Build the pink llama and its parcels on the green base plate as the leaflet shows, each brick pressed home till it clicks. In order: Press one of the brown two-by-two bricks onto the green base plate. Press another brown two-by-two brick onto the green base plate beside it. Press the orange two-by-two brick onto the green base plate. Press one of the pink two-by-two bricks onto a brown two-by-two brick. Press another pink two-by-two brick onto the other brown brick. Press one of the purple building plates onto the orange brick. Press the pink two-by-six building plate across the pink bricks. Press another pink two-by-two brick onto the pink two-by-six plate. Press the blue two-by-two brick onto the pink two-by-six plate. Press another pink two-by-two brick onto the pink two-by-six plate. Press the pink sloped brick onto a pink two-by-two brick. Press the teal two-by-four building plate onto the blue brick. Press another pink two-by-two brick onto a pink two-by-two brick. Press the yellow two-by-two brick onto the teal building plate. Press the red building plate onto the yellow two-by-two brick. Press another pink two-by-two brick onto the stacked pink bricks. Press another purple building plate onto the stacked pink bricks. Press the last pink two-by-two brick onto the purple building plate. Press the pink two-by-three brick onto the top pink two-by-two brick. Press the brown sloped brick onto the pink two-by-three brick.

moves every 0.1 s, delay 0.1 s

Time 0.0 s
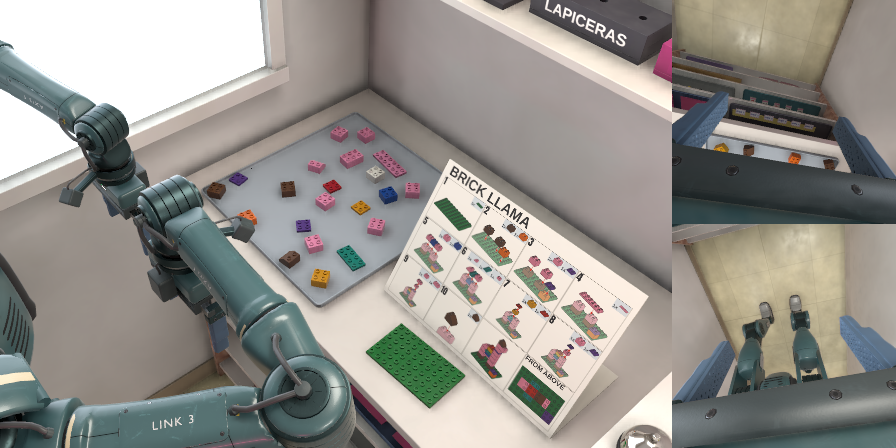C545 R443703405500600500565500424110e486657343 L405721464499600500436500577110e340649498

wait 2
R499503500
R497507501501499502500e501511500
R495512502502498503500e501521501
R494516502502498504500e502527500
R492519502503498504500e500532499
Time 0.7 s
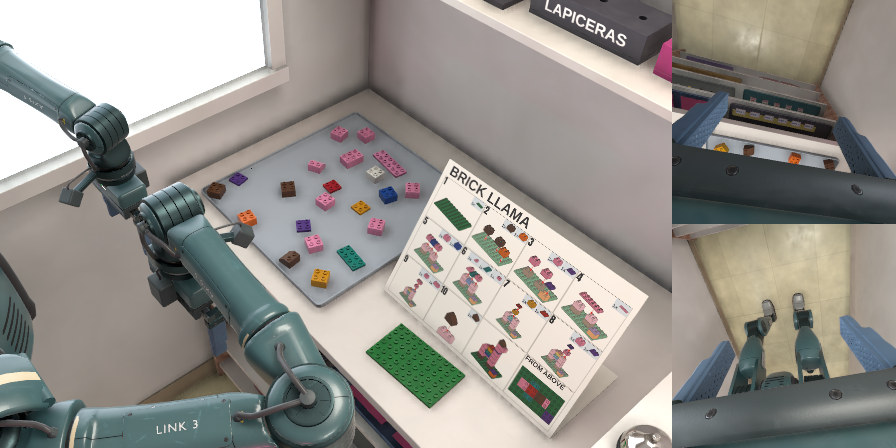C545 R441707405497600502566503425110e486661343 L405721464499600500436500577110e340648498

R491521502503499505500e498536499
R489523501504499506500e497541494
R489524500504500506500e494541494
R489524500504501506500e492542491
R489524499504502506500e489542490
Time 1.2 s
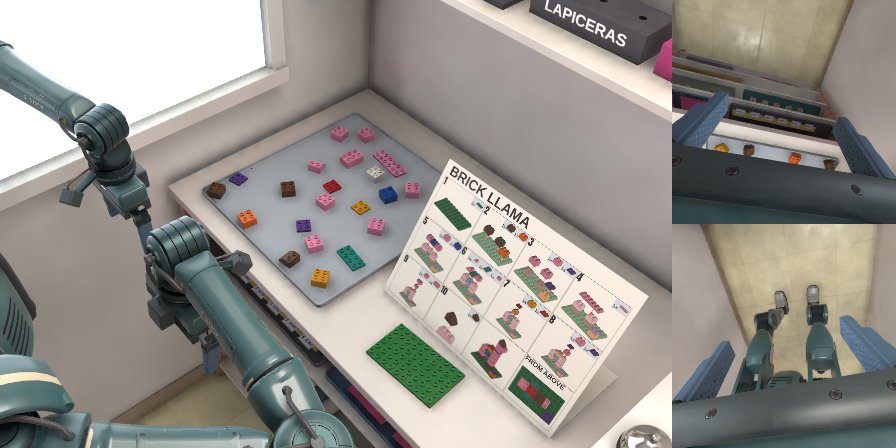C545 R436718406487599508566515426110e485680341 L405721464499600500436500577110e340649498

R490522498504502505500e488539488
R491519497503503504500e488534488
R493517497503503504500e487529488
R494514497502503504500e488524489
R496511497e491518491
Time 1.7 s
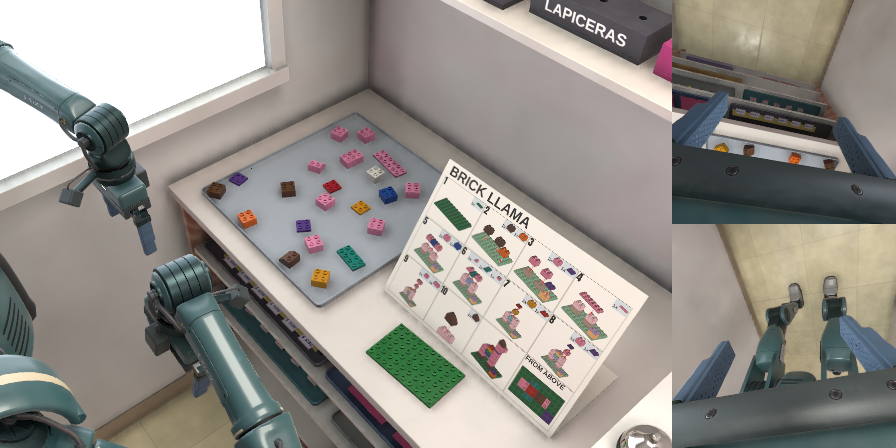C545 R431729405478596515560526424110e477701334 L405721464499600500436500577110e340649498

R497507498501502501500e493512495
R498504499
R499501500
hold
hold
hold
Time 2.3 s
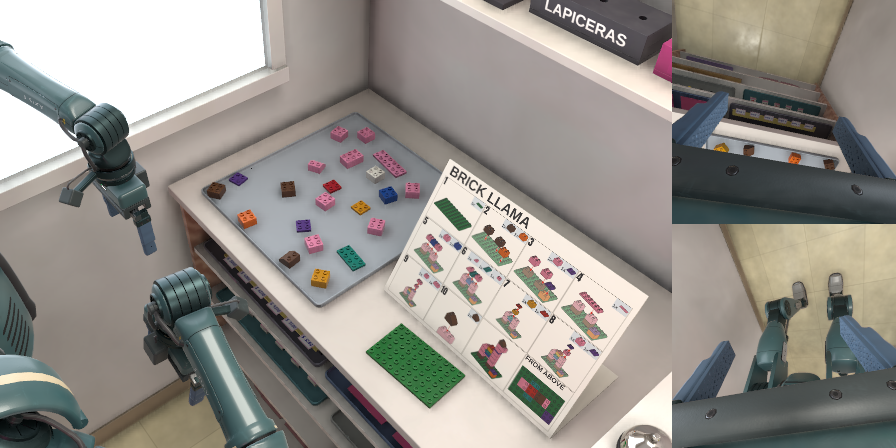C545 R430731404477596516558527423110e476705333 L405721464499600500436500577110e340649498

B501501498
B506503490
B514506478
B522510465
B529513454
B535515444
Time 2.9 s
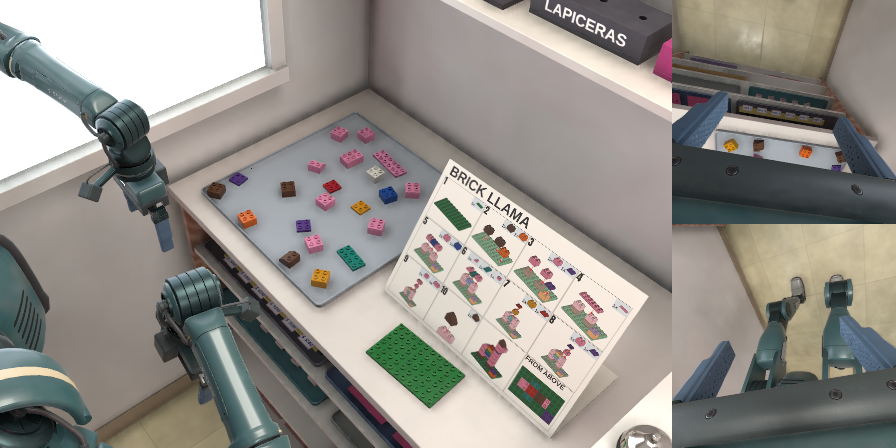C545 R435731405478596518553527419110e476705331 L415721467499600500442500581110e350649504

B541517435
B546519428
B549520423
B551520420
B551520419
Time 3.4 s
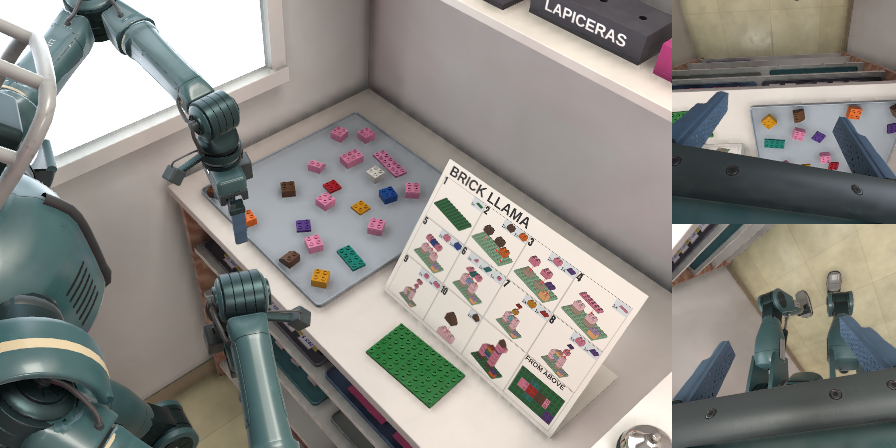C545 R455731407483596523531527409110e475705326 L450721472499600500463500593110e393649523

B551520420
B549520422
B545518428
B541517435
B536515443
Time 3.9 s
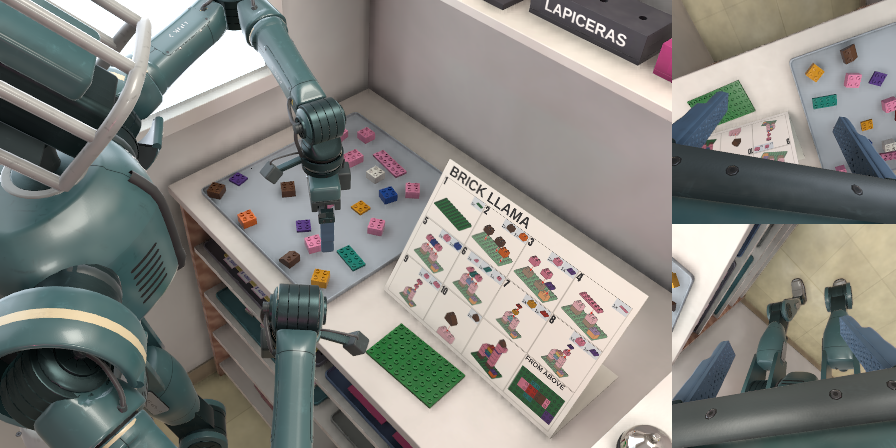C545 R476731404490596526505527404110e473705319 L489721467499600500490500600110e449649532

B529512454
B522509465
B514506478
B506503490
hold
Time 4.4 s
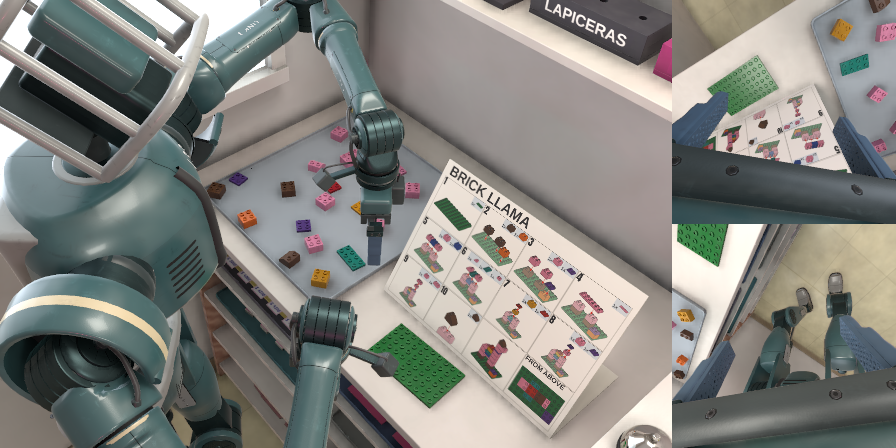C545 R486731399494596527492527404110e471705316 L507721461499600500504500600110e481649529

hold
hold
hold
L497503507500499500460
L493507515500497500460
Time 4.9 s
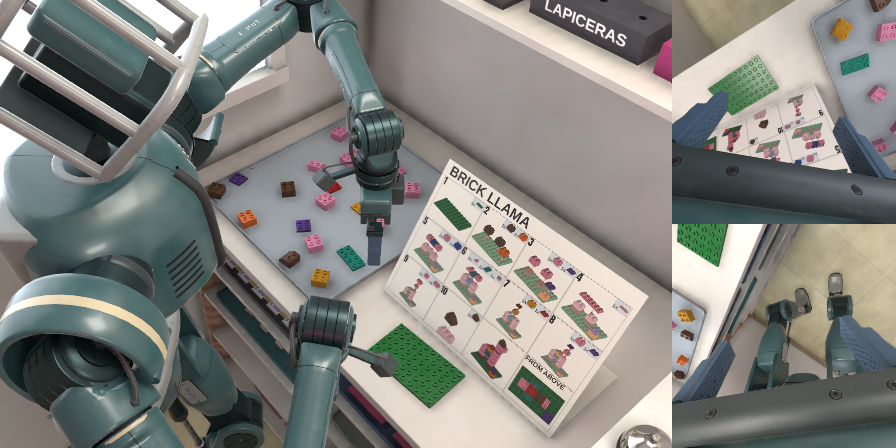C545 R485731399494596527492527404110e471705316 L506721462499600500503500600107e480649530

L488512525500492500460
L485516532500487500460
L484517535500484500460
L484516534500482500464
L485515533500481500500
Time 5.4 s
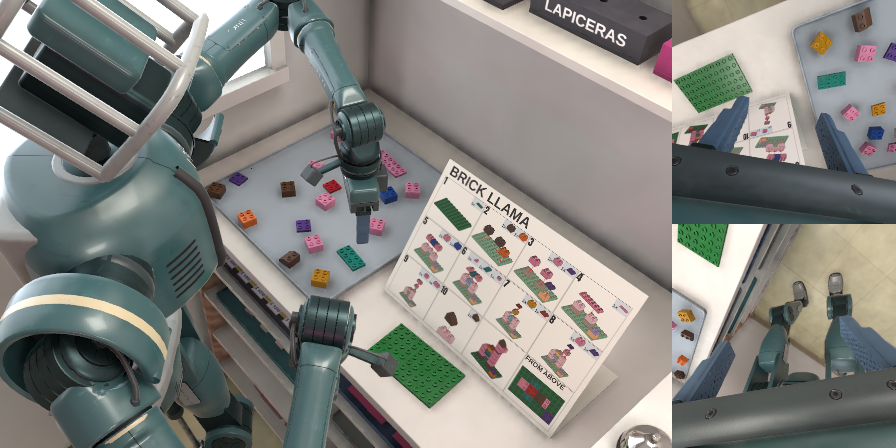C545 R485731400494596527492527404110e471705316 L500728475500600500484500599066e470654540

L485515532500481500500
L485515532501481500500
L485515533501481500500
L485515533500482500500
L485516532500482501500
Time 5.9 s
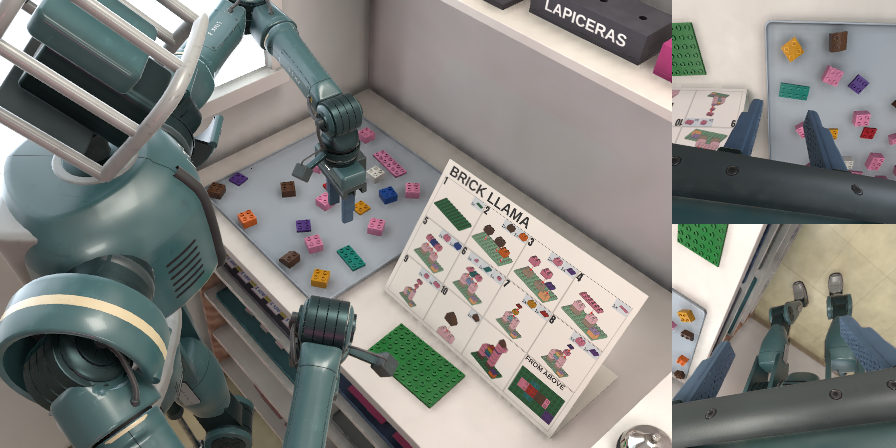C545 R485731400494596527492527404110e471705316 L492736492500600500452500588044e451662550

L485515532500481501500
L485515532500481500500
L485515533500481500500
L485515533501481500500
L485515533501481500500
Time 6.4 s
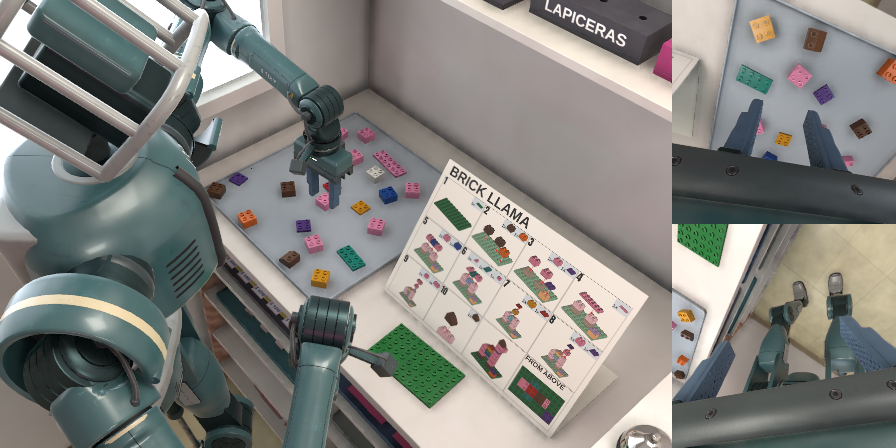C545 R485731400494596527492527404110e471705316 L485743509499600499425500566044e430668554

L485515532500482500500
L485515532500482500500
L485515532501481500500
L485515532501481500500e472505495
L485515532500481500500e475506494
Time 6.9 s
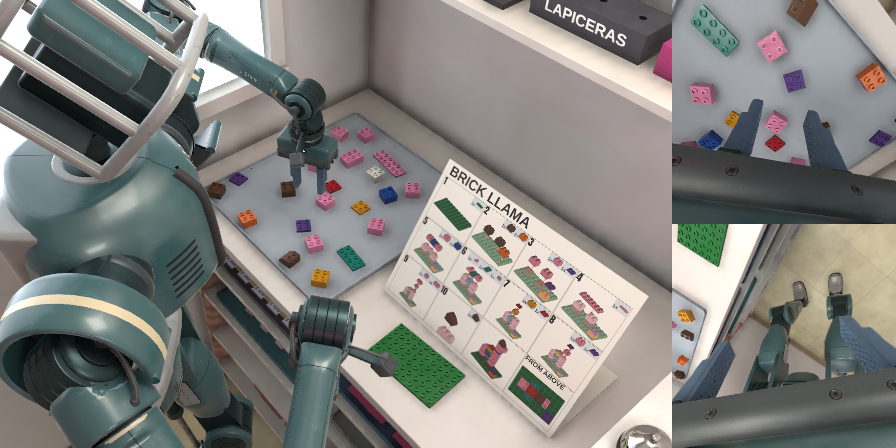C545 R485731400494596527492527404110e471705316 L477751525500600500407500538044e413670553

L485515532500482500500e478505494
L485515532500482500500e480504494
L485516532500482500500
L485517532500481500500
L485520532501482500500
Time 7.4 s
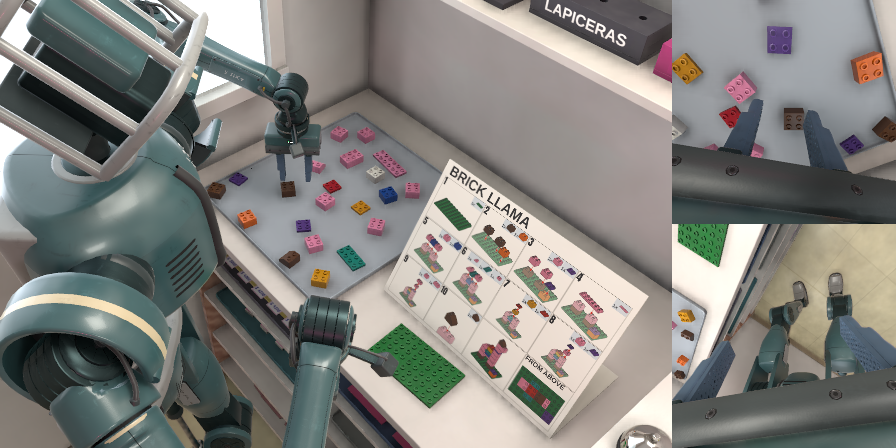C545 R485731400494596527492527404110e471704316 L469759542500600500400500506044e402673550

L485522531501484500500
L489521524500490500500e504495502
L494517514e511490505
L498510506
L500503501501500500500
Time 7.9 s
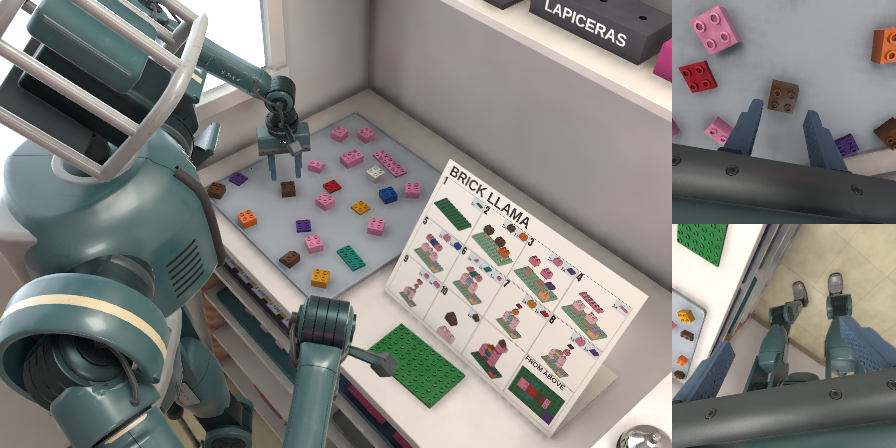C545 R485731400494596527492527404110e471705316 L464770554499600499401499486044e403671550

L501499500
hold
L501501500
L502507498e509495503
L502514497500500499500e517493505
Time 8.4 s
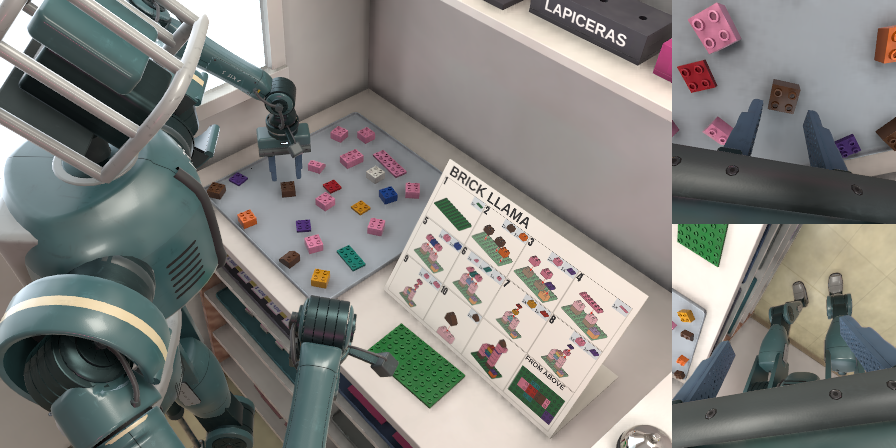C545 R485731400494596527492527404110e471705316 L464770554500600500401500486044e404670550

L501518498e522492506
L501519499e522496505
L501513500e518497504
L500507500e510497502
Le505498501
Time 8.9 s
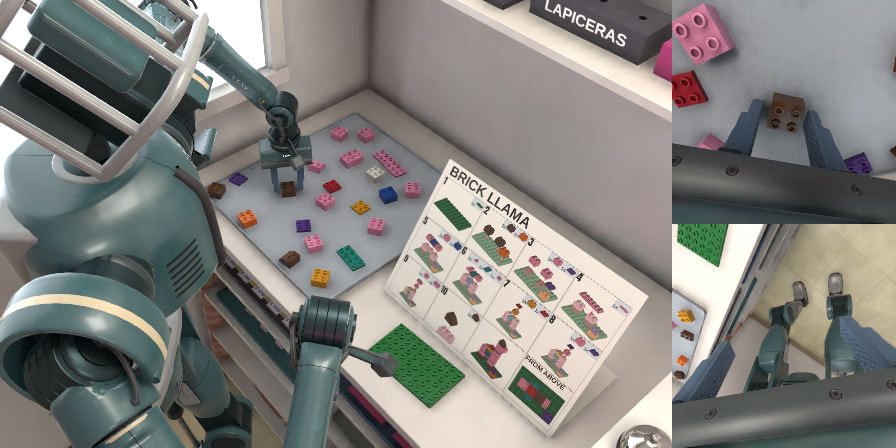C545 R485731400494596527492527404110e471705316 L464778553500600500401500486044e414667553

hold
hold
L500500500500500500460
L500500500500500500460
L500500500500500500460
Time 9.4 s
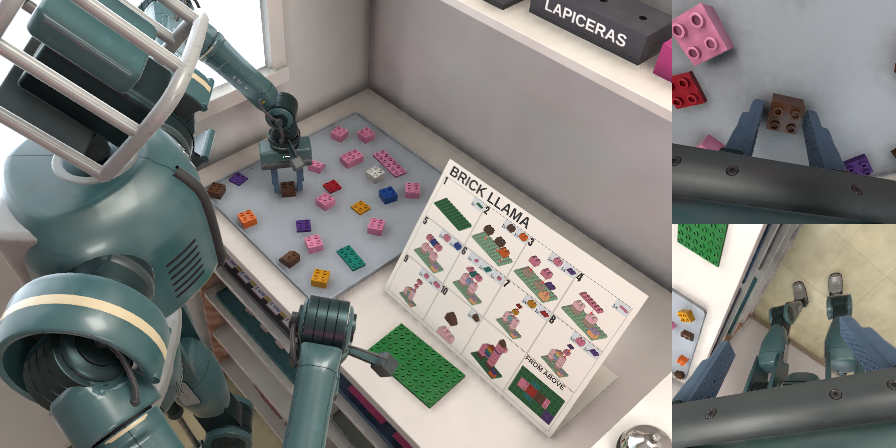C545 R485731400494596527492527404110e471704316 L464778553500600500401500486037e415667553

L500500500500500500467
hold
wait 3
L500492500
Re500500499 L501483498e490493498
L506474488500499500500
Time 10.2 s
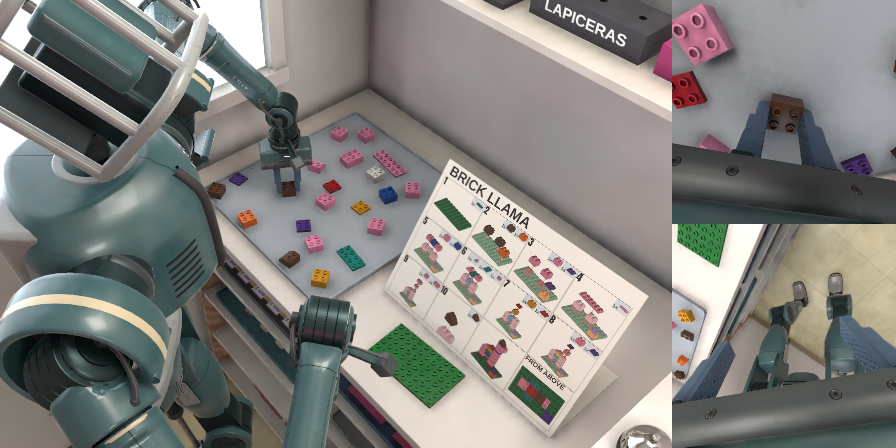C545 R485731400494596527492527404110e471704316 L465776553500600500401500486030e412666553

L512470476500498500500
L520475464500496500500
L524485456499494500500
L527494451499493500500
L528499450500492500500
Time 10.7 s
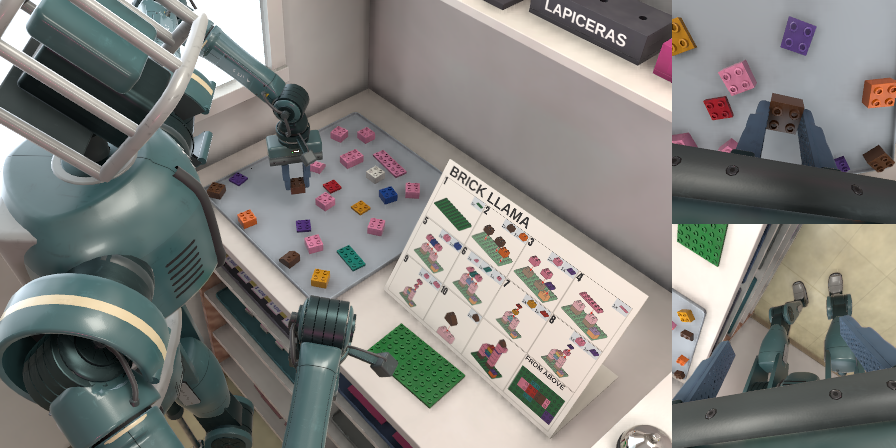C545 R485731399494596527492527404110e471704316 L472765539500600500402500481030e413665553

L527501450500492500500
L528501450500492500500
L527500451499492500500
L527500450499492500500
L527500450500493500500e555507488
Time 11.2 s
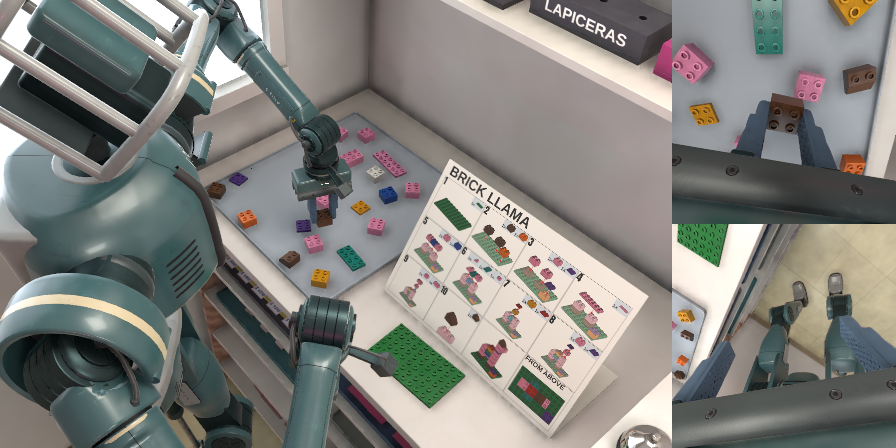C545 R485731400494596527492527404110e471704316 L486765514500600500405500467030e437669553

L528500451500493500500e557506482
L528500451500492499500e555505478
L526501450499492500500
L527500451500492500500
L527500451500492500500
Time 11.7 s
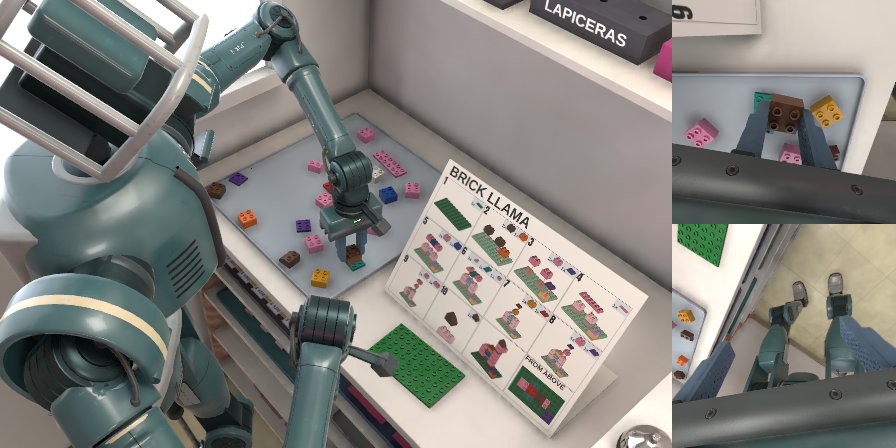C545 R485731400494596527492527404110e471705316 L501765486500600500411500454030e470674540

L526500450500492499500
L526500450499493499500
L527500451499493500500
L527500451499492500500e532507457
L527501450500492500500
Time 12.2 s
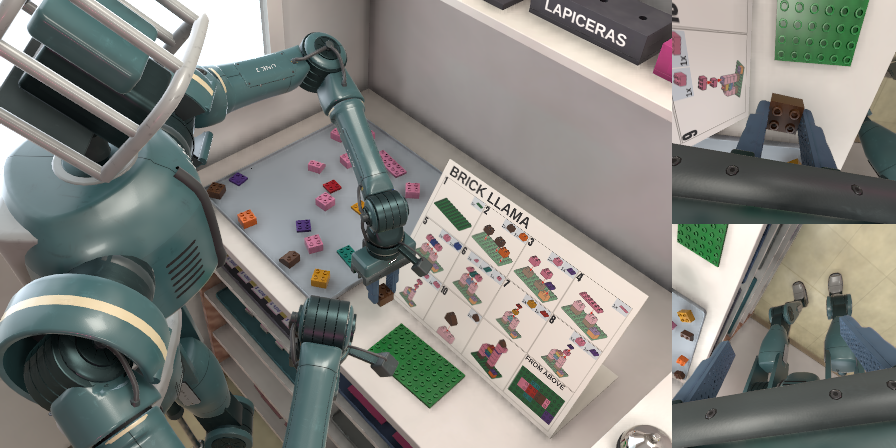C545 R485731400494596527492527404110e471704316 L515766460500600500419500442030e490679520

L527502451500493499500
L525507453500494499500
L523510458499495499500
L516513471
L509514485
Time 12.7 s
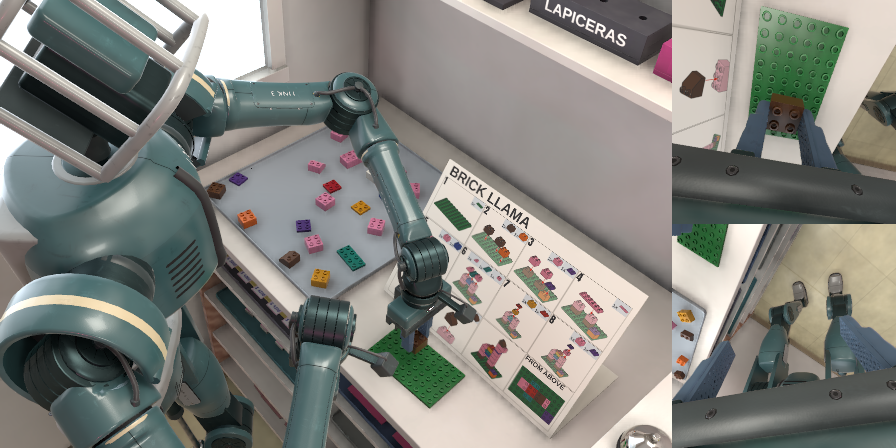C545 R485731400494596527492527404110e471704316 L527768438500600500425500434030e498683501

L504510495500500500500
L501504499
hold
hold
hold
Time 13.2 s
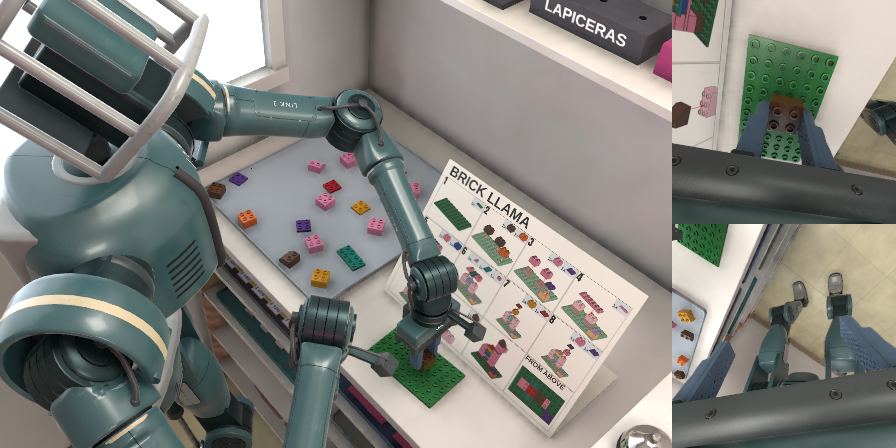C545 R485731400494596527492527404110e471704316 L529772434500600500426500433030e499686496

L500509502501499500500
L500516503
L500514502
hold
hold
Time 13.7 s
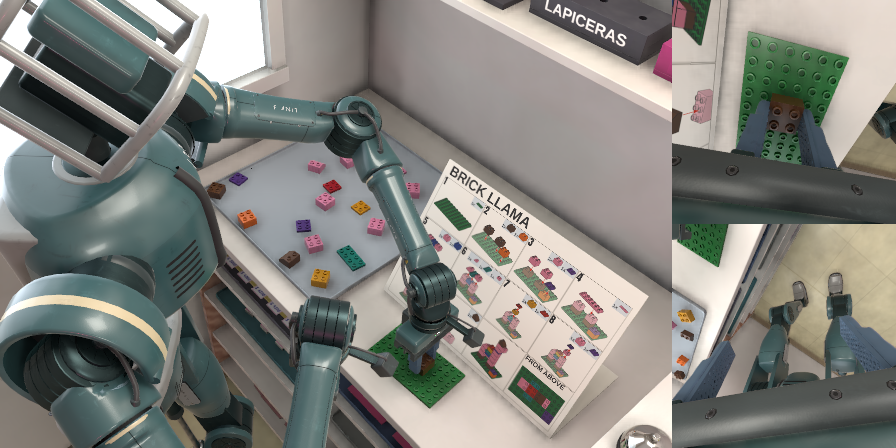C545 R485731400494596527492527404110e471705316 L529777435500600501426500432030e499688495

L500500500
hold
hold
L499502500
L499505500
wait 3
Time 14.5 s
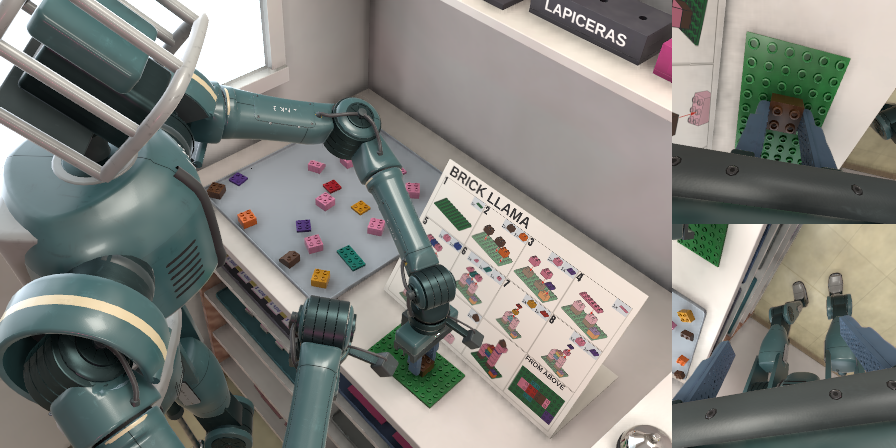C545 R485731400494596527492527404110e471704316 L529778435500600501426500432030e499689494

L500505500
L500508501
L499510501
L499510501
hold
L499511501
hold
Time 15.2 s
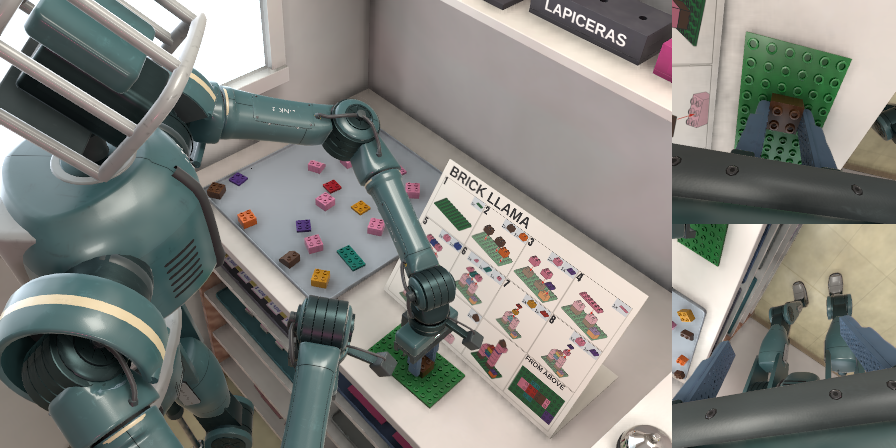C545 R485731400494596527492527404110e471704316 L529778435500600501426500432030e498690494

hold
L499506501
L499501501500500500514
L499500501
hold
hold
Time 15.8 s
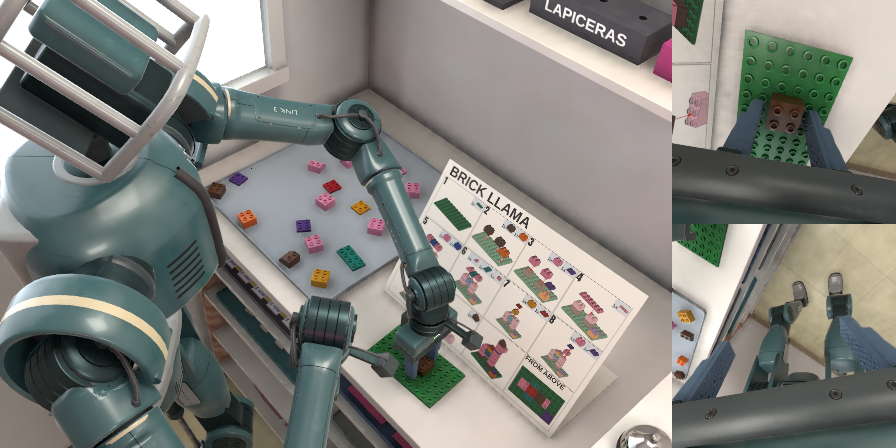C545 R485731399494596527492527404110e471705316 L529779435500600501426500432044e498690494

L501498500
L501491500
L498482502
L490474510
L481470521500499501500
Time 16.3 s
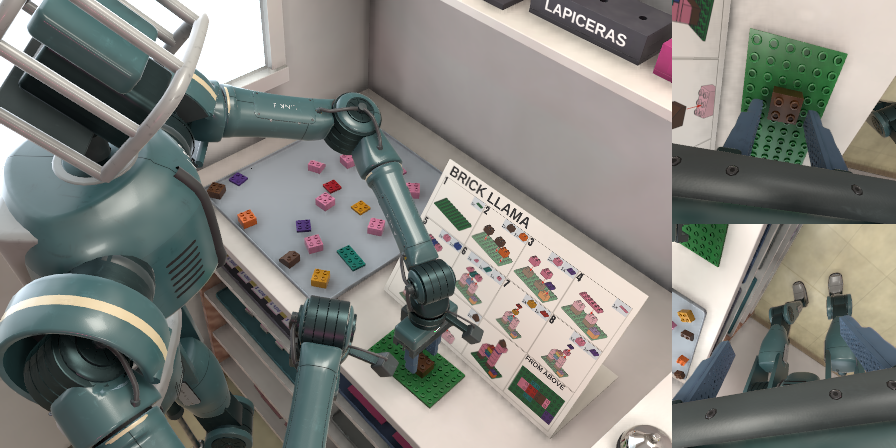C545 R485731400494596527492527404110e471704316 L528774435500600501426500432044e499688496

L471477533501497502500e490479540
L465488541502496502500
L461497545503495503500
L460500546503494503500
L459501545503494504500
